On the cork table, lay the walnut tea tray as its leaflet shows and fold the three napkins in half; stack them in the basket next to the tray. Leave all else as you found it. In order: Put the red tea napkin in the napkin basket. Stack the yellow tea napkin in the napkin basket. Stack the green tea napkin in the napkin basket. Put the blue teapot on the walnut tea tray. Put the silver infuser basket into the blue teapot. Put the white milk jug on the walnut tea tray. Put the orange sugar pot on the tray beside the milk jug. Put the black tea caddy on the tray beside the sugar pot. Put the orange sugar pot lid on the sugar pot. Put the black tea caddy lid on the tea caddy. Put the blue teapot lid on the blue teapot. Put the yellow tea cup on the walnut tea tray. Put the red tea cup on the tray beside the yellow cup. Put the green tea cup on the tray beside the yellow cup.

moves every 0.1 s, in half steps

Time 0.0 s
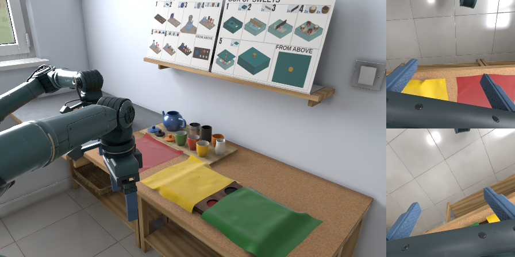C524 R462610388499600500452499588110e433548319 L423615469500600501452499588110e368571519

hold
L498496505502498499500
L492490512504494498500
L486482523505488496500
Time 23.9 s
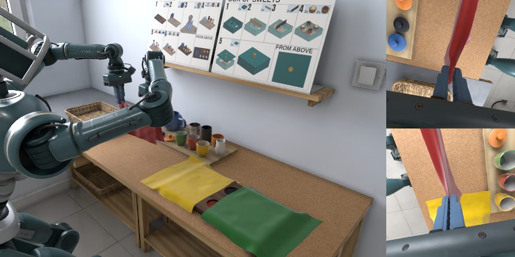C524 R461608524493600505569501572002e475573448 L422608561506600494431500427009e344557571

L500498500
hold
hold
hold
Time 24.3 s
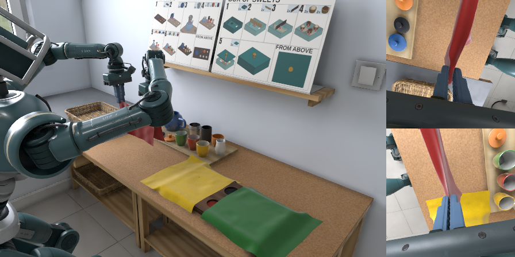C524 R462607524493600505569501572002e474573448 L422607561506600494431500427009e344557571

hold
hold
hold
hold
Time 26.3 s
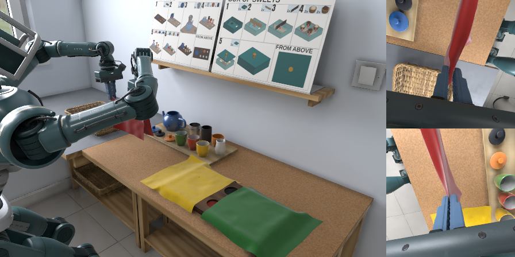C524 R448608537493600505569501572002e461573462 L408608574506600494431500427009e330557585

B501534499
B501536499
B500537500
B500537500
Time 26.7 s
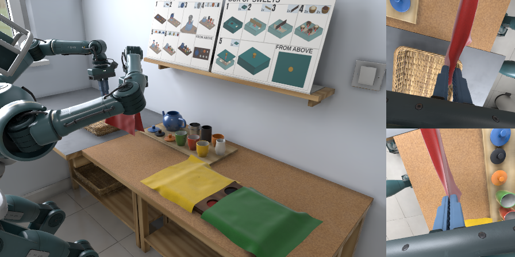C524 R437608548493600505569501572002e449573473 L397608585506600494431500427009e319557596

B501537500
B501537500
B501537500
B500536500
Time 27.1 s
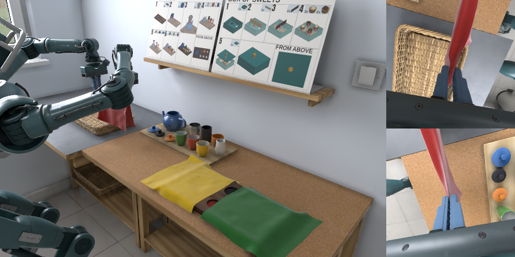C524 R425608560493600505569501572002e438573485 L385608597506600494431500427009e308557608

B500535500
B501534500
B501532500
B500529500
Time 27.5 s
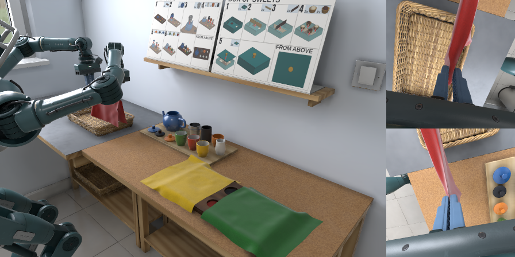C524 R415608569493600505569501572002e427573495 L376608607506600494431500427009e297557618

B500526500
B501524500
B501521500
B500517500
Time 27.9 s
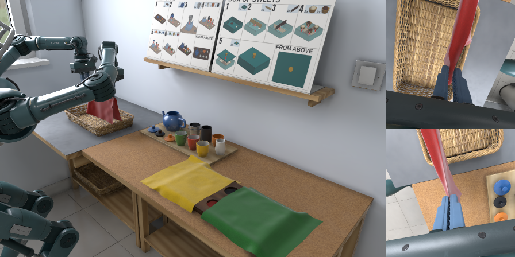C524 R407608577493600505569501572002e419573503 L368608615506600494431500427009e289557626

B500513500
B500510500
B500507500
hold
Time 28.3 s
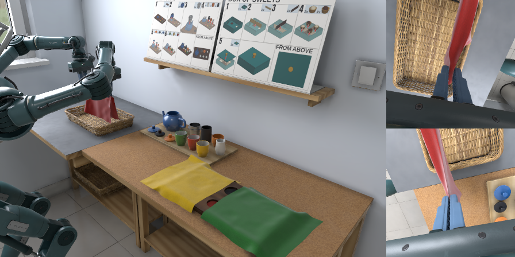C524 R403608581493600505569501572002e416573506 L363608619506600494431500427009e286557629

hold
hold
hold
hold
L500500500
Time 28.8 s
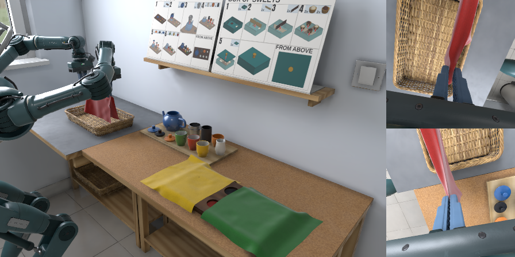C524 R403608581493600505569501572002e416573506 L364608619506600494431500427009e286557629

R500500504 L501500502
R500500511501500497500 L500500511502500499500
R502500519503500497500 L500500520505500496500
R501498528507500495500 L500500530506500493500
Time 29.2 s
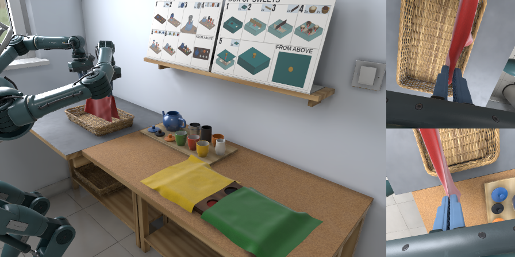C524 R403608585495600507569499572002e415573508 L364608622508600496431503427009e285557630

R501498537508500492500 L501498539506500493500
R499500544509500492500 L502500545508500492500
R501500548509500492500 L501500548509500492500
R501498548509500490500 L501498548509500492500
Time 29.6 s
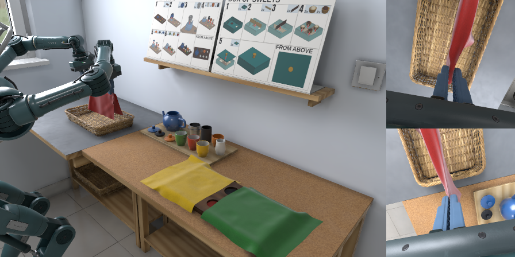C524 R403607593500599513569491572002e413572514 L364607630513599501431510428009e282558631

R502498549509500490500 L502498549509500492500
R502498549511500491500 L502500549509500492500
R501498548511500491500 L501498548509500490500
R501498548509500492500 L501498548509500490500
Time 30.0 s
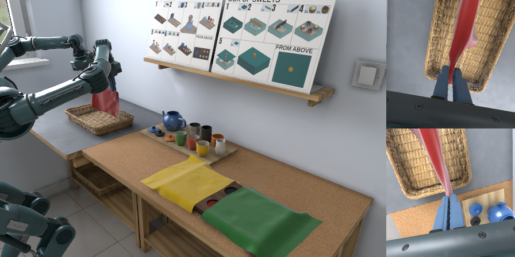C524 R403607605508598521567480571002e410571520 L364607642521597509432521429009e278559633

R501498548509500492500 L502498549511500491500
R502500549510500489500 L502500549509498492500
R502498545509500490500 L502498545509498492500
R500498541508500492500 L500498541508500492500
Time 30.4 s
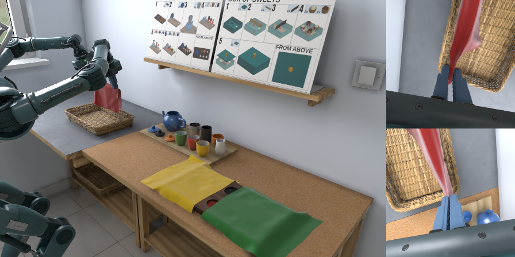C524 R403607614514596526566471570002e406571527 L364607652526595515434529430009e276561635

R502498534508500494500 L500498535506500493500
R501500523507500495500 L500500524505500496500
R500498515 L500500515505500496500
hold
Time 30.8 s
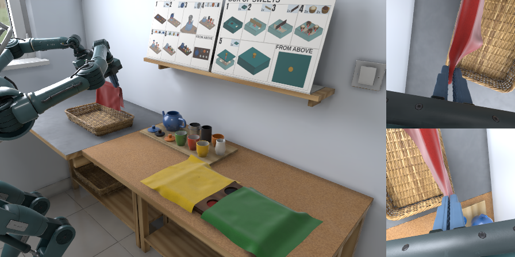C524 R403607620517594530565466568002e404571530 L364607657530594519435534432009e274562635

L500500500500500500500
Le503492497
hold
L500498500
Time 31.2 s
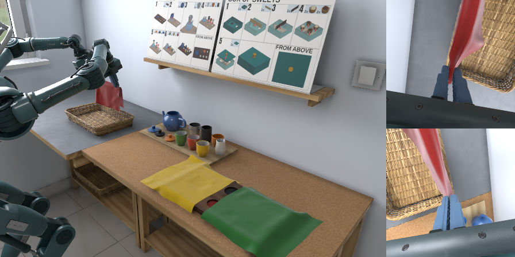C524 R403606620517594530565466568002e404571530 L364607657530594519435534432009e274561635

hold
hold
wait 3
R501504502 L501504502
R503510503 L502510504
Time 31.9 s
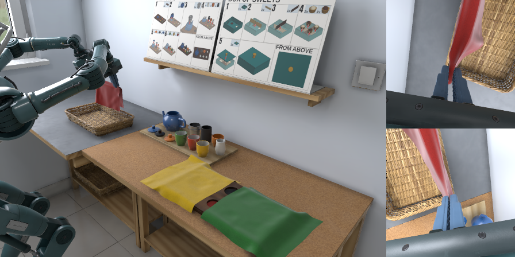C524 R403607620517594530565466568002e404571530 L364607658530594519435534432009e274561635

R503516503 L504516505
R504520505502500499500 L504518505
R507524506 L505522507
R507528506 L508528508
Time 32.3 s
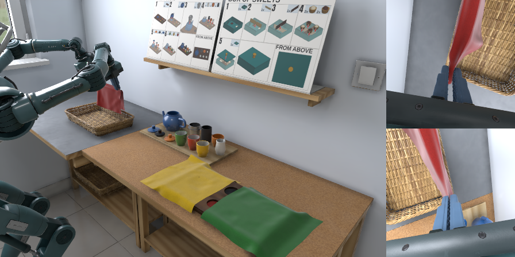C524 R404611621517594531565466568002e404573530 L365611659530594519435534432009e275563636

R507528506 L508528508
R508526508 L507526506
R507528506 L505528507
R504528505 L505528507
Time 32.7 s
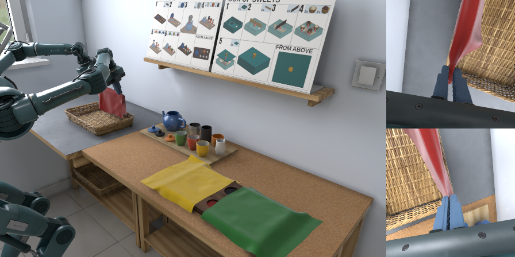C524 R406617623517594531565466568002e405576531 L367617660530594519435534432009e276566637

R503528503 L503528503
R503530501 L501528502
R503530501 L501528502
R501528502 L500528500
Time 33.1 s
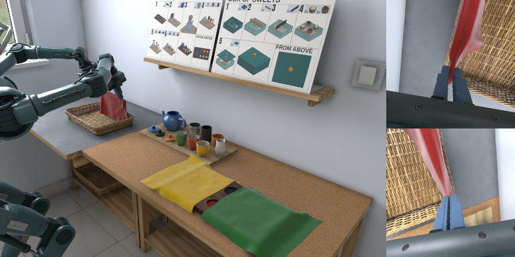C524 R406624623517593531565466568002e406579531 L367624661530594519435534432009e277569638

R499528498 L497528499
R497526497 L497526497
R493522494 L492524492
R489520490 L489520490
